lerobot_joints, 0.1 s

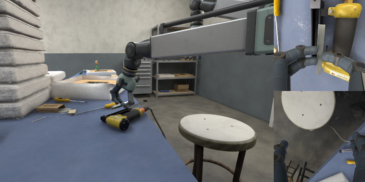R joints 14 109 150 0 -109 -97, 574 -302 279, 0 0 -100, 12 99 0, 126, tips 0 -75 146, 12 74 147, -12 74 147. L joints -10 87 239 -2 -65 6, 786 46 72, 36 -3 -93, -93 8 -36, 6, tips 0 13 129, 12 -10 131, -12 -10 131. Torso joints 579. Camera 342 570 273, 55 -81 -20, -83 -56 -1
{"right_j1.pos": 14.2, "right_j2.pos": 108.9, "right_j3.pos": 150.5, "right_j4.pos": 0.2, "right_j5.pos": -108.9, "right_j6.pos": -97.1, "right_grip.pos": 100, "right_thumb_x.pos": 0.0, "right_thumb_y.pos": -74.9, "right_thumb_z.pos": 145.6, "right_index_x.pos": 11.5, "right_index_y.pos": 73.6, "right_index_z.pos": 146.7, "right_middle_x.pos": -11.5, "right_middle_y.pos": 73.6, "right_middle_z.pos": 146.7, "left_j1.pos": -10.3, "left_j2.pos": 86.6, "left_j3.pos": 239.2, "left_j4.pos": -2.3, "left_j5.pos": -65.3, "left_j6.pos": 6.1, "left_grip.pos": 4, "left_thumb_x.pos": 0.0, "left_thumb_y.pos": 12.5, "left_thumb_z.pos": 129.2, "left_index_x.pos": 11.5, "left_index_y.pos": -10.1, "left_index_z.pos": 130.5, "left_middle_x.pos": -11.5, "left_middle_y.pos": -10.1, "left_middle_z.pos": 130.5, "t1.pos": 579.5}

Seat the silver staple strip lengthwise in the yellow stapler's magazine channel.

{"right_j1.pos": 14.2, "right_j2.pos": 108.9, "right_j3.pos": 150.5, "right_j4.pos": 0.2, "right_j5.pos": -109.0, "right_j6.pos": -97.1, "right_grip.pos": 100, "right_thumb_x.pos": 0.0, "right_thumb_y.pos": -74.9, "right_thumb_z.pos": 145.6, "right_index_x.pos": 11.5, "right_index_y.pos": 73.6, "right_index_z.pos": 146.8, "right_middle_x.pos": -11.5, "right_middle_y.pos": 73.6, "right_middle_z.pos": 146.8, "left_j1.pos": -11.6, "left_j2.pos": 86.1, "left_j3.pos": 254.8, "left_j4.pos": -2.9, "left_j5.pos": -64.3, "left_j6.pos": 7.4, "left_grip.pos": 0, "left_thumb_x.pos": 0.0, "left_thumb_y.pos": 9.0, "left_thumb_z.pos": 127.4, "left_index_x.pos": 11.5, "left_index_y.pos": -7.6, "left_index_z.pos": 129.2, "left_middle_x.pos": -11.5, "left_middle_y.pos": -7.6, "left_middle_z.pos": 129.2, "t1.pos": 579.5}
